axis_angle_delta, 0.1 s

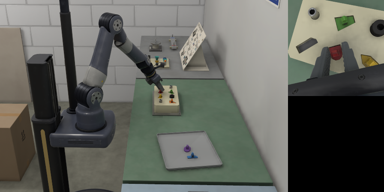R 421 350 85, 47 27 -84, 51 -86 1, 24. Base. Camera 399 -1549 930, -4 90 -43, 100 4 0

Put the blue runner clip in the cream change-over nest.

position: 0.5 -2.4 2.2; rotation: 0.42 -0.88 -0.22 2.5
